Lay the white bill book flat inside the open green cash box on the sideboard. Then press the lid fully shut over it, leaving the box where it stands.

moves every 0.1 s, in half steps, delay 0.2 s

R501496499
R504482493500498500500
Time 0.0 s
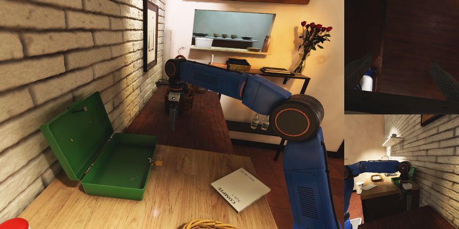C525 R507610452500600500514500599128

R508460483500494500500
R517434467500490500500
R525416452500486500500
R531408436500482500500
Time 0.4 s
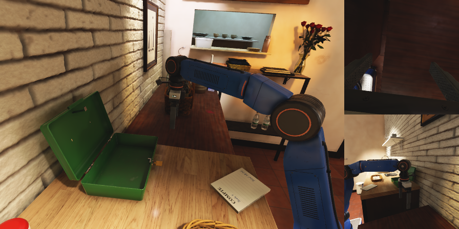C525 R508604449500600500510500599128

R536412425500480500500
R540426415500480500500
R545440406500480500500
R551456400500480500500
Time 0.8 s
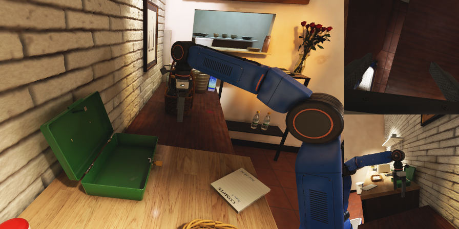C525 R514589437500600500499500600128

R550470397500480500500
R550482394500482500500
R552492393500482500500
R553496391499482499500
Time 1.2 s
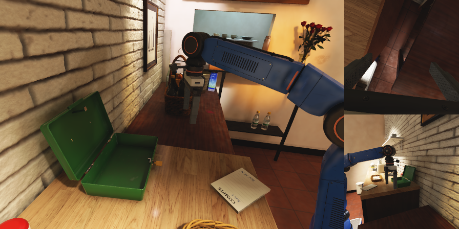C525 R524581414500600501483499599128

R552496393497482500500
R552498393497484500500
R553496391500484500500
R550498391500484500500
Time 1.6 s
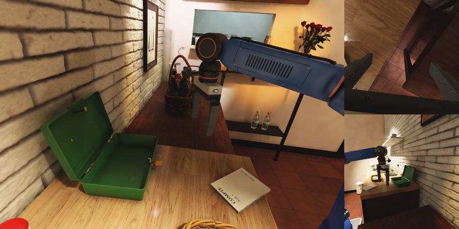C525 R533581396500600500473500596128

R552496393500482500500
R552498393497482500500
R552496393497482500500
R552498393497484500500
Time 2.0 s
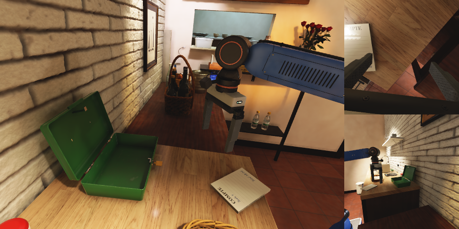C525 R543582374500600501461499592128

R550496394499484499500
R544498407499486499500
R535498429499488499500
R522496455
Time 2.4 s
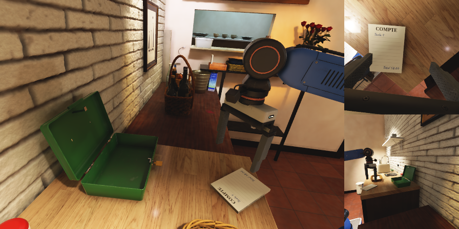C525 R553582353500600501451499587128

R510496480
R503496494499500501500
hold
hold
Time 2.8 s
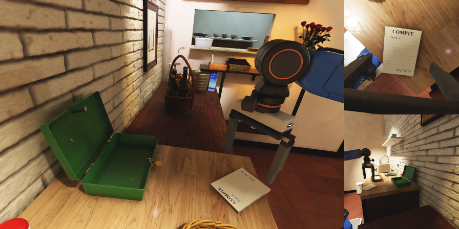C525 R556582346500600501448500585128

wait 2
R503494497
hold
R501494496
hold
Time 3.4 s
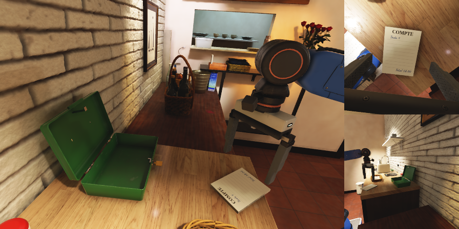C525 R556582346500600500448500585128

hold
R503500500
R504516498500498500500
R506536500
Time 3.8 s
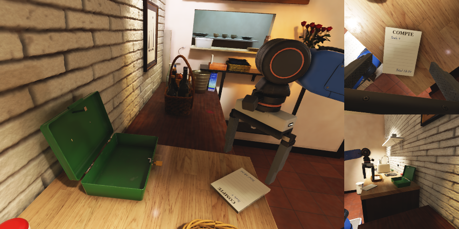C525 R556581345500600500448500585128

R506562500500498500500
R507578501500498500500
R507574498500498500500
R504558498500498500500
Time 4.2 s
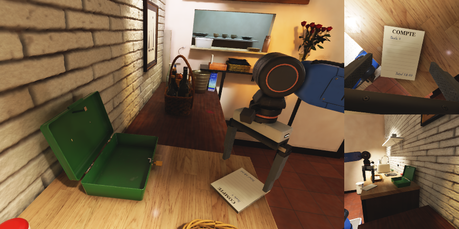C525 R557593346500600500446500584128

R501542499
R501530499
hold
R501502499
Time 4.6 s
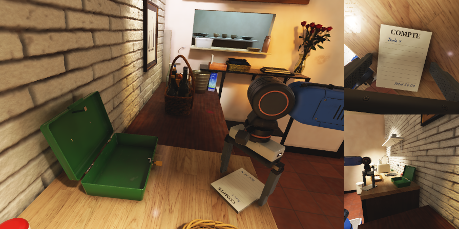C525 R557603346500600500446500584128

hold
R501498499500500500473
hold
hold
hold
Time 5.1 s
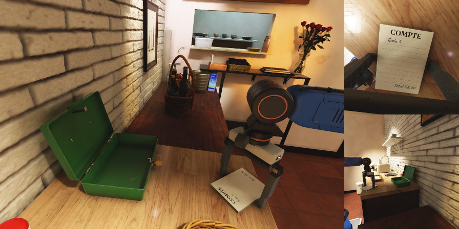C525 R557604346500600500446500584128

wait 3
R501496499500500500495
hold
hold
R501472499
R501442499500498500500
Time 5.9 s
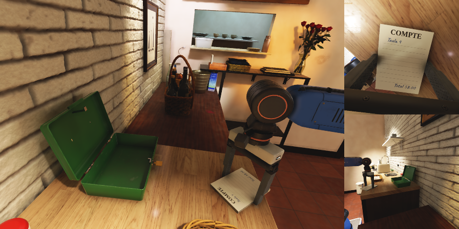C525 R557604346500600500446500584105

R500410497500488500500
R492396500500478500500
R458412505500470500500
R420444511500466500500
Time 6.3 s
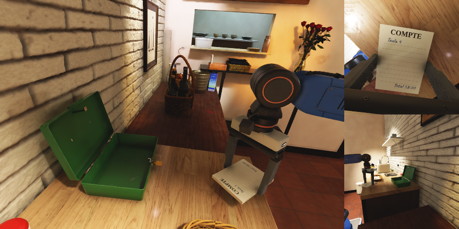C525 R557592346500600500441500581104

R392478515500466500500
R385494517500468500500
R382500517501470501500
R382500517501470501500
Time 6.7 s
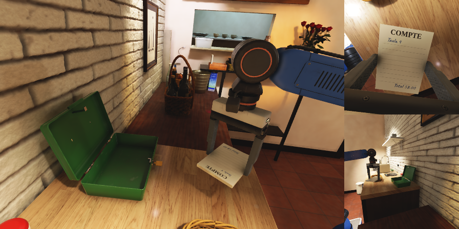C525 R541583348501600500425501566104

R382500517500470503500
R382502517499470501500
R382502517500470500500
R382500517501470501500
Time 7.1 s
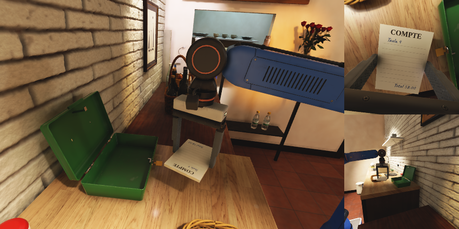C525 R517583352501600500412501548104

R382500517500468503500
R383500515500468503500
R383502515501470501500
R389500515501472501500
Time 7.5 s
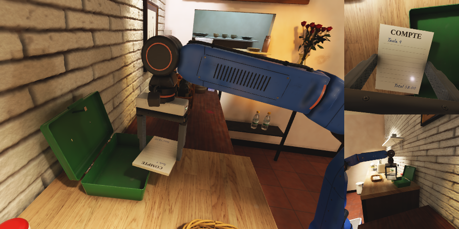C525 R493584356501600500404501528104

R407500513499476501500
R434498510499482501500
R463496505
hold
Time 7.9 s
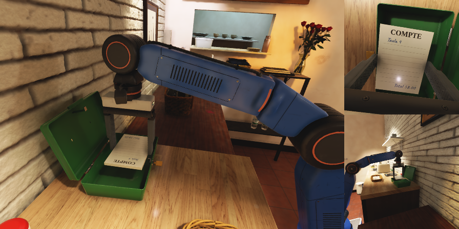C525 R470585360501600499400501509104

hold
hold
hold
R502510486500498500500
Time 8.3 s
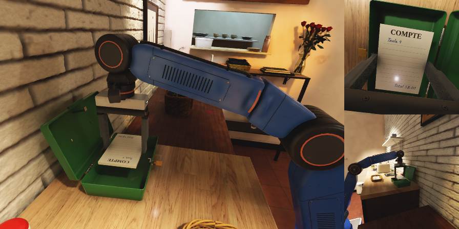C525 R469585360500600500400500508104

R502526474
R500546473
R501558482
R501558490
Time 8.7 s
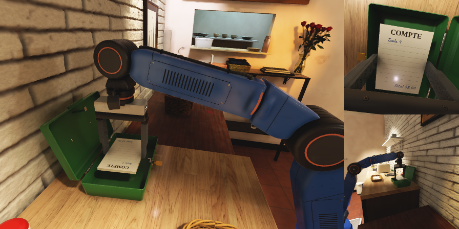C525 R469589357500600500400500507104

R503548494501500501500
R501532499
R501522499
R501510499
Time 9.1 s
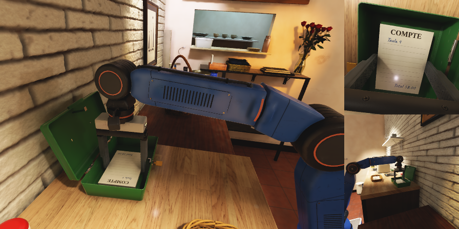C525 R469601356500600500400500507104

hold
hold
R501496499
hold
R501496499500500500510
R501496499500500500509
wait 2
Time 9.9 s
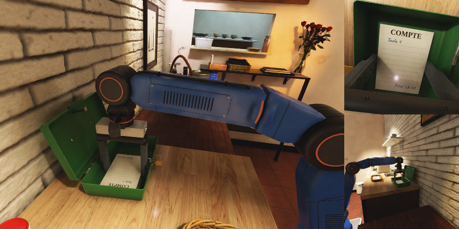C525 R468604356500600500400500507104

hold
hold
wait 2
R501472499
R501448499500500500460
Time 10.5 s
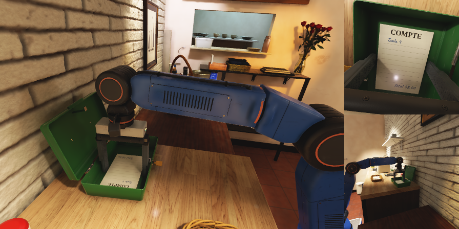C525 R468604356500600500400500507113

R499418499502500504460
R494406497501500511460
R487402499501500523500
R479410500503500532460
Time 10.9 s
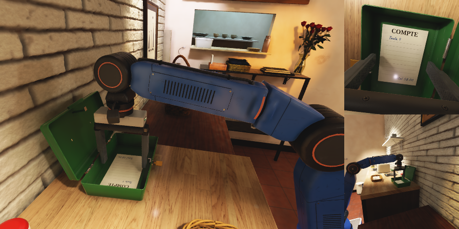C525 R468593356498600501400498507113

R473416500503500538486
R469418499502500540500
R463414502502500540500
R456412501502500537500
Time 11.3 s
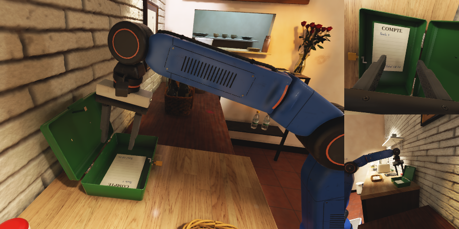C525 R463576356477597502403477507060

R443408503503500532500
R432408503503500527500
R422414502503500524500
R421432504501500523500
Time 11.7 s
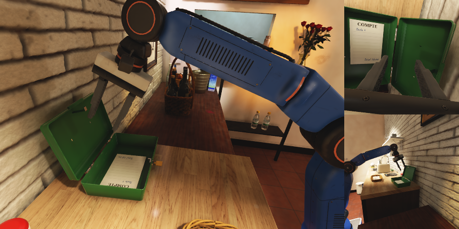C525 R453558357455589503411455506060

R432484503
R450532501
R466552499500500503500
R479542500
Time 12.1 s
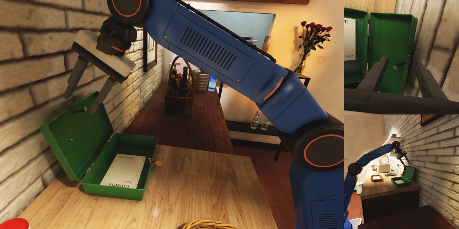C525 R438552358445584504417445506060

R484532499
R484528499
R490516499
R497504497
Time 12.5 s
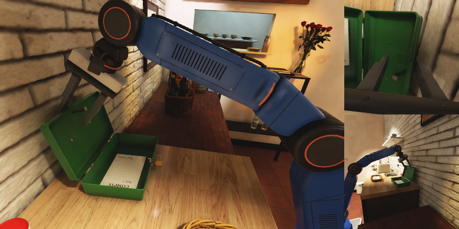C525 R434559358444583504417444506060

hold
hold
hold
R523492499
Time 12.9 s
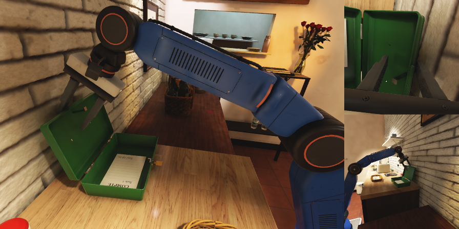C525 R433561358444583504417444506060

R544488497
R566480495
R573486494
R578492495
R576496494
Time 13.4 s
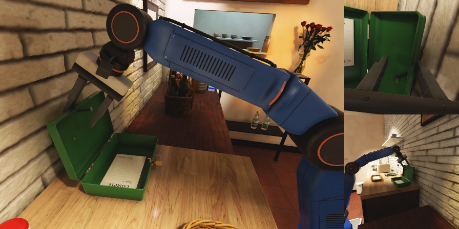C525 R441559357444582504418443506061

R578502495
R579506493501498501500
R582514493502498504500
R582522493500500508500
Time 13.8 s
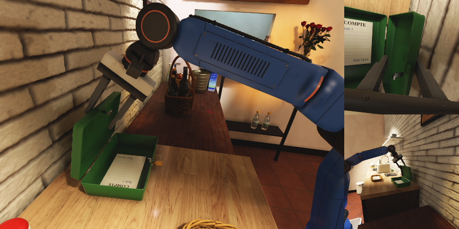C525 R456559356444583504418444506060

R576532494500500508500
R569542493502500510500
R556550495500500508500
R548556495500500508500
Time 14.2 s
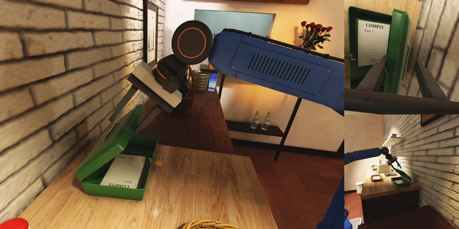C525 R470564356439579504421439505060

R535556497502500507500
R531550496500500506500
R524542497
R521536498
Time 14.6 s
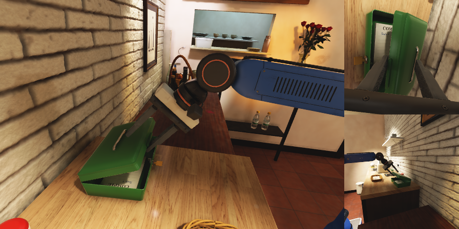C525 R480577355434575505425434504060

R521528498
R522520496
R522510496501500499500
R520506496500500494500
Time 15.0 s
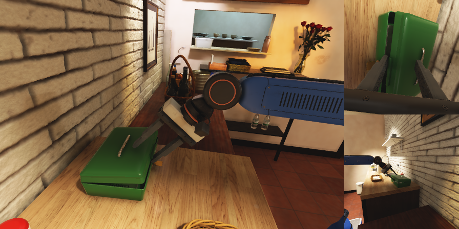C525 R484584355433574504426433505060

R517502496499500486500
R511502499499500477500
R510500498500500473500
R510502498499500472500
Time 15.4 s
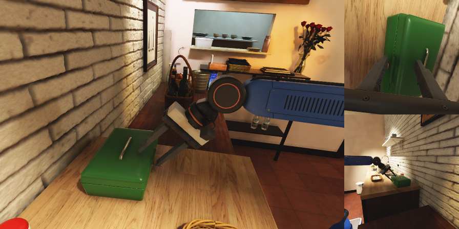C525 R488586354436577504423436505060

R510500498499500475500
R507502498498500479500
R504504498499500489500
R503510500
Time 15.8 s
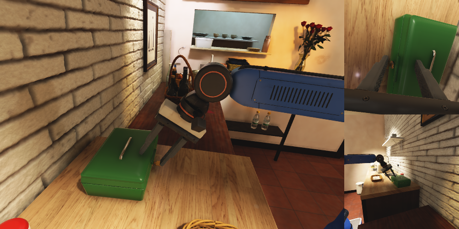C525 R489587354452587503413451505060

R504506498
hold
hold
R508484497
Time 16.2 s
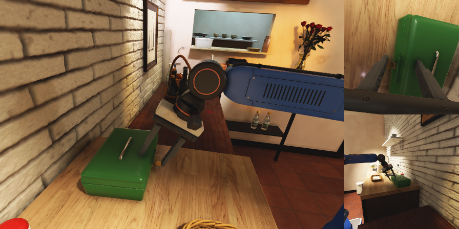C525 R489588354455589503411455506061

R518462498501500496540
R535430497500500497540
R552414496499500499540
R571412494500500500540
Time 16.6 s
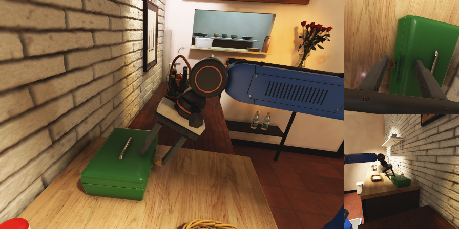C525 R491585354456590503411456506060

R576424494501500499540
R568440494501500499527
R551458495500500500500
R528476496
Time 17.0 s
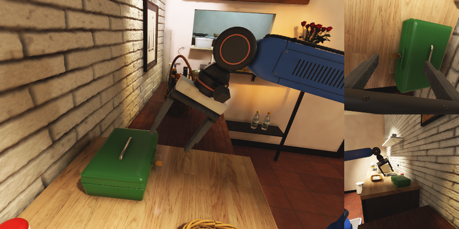C525 R503569353456590503410456506100

hold
hold
hold
hold
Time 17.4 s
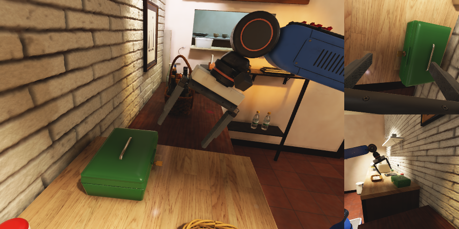C525 R510564353456590503410456506128

hold
hold
hold
hold
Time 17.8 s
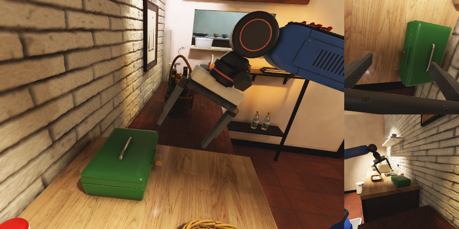C525 R509564353456590503410456506128

hold
hold
hold
hold
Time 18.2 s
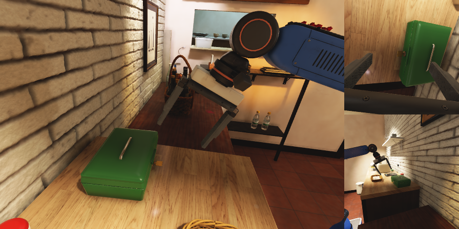C525 R509564353456590503410456506128

done
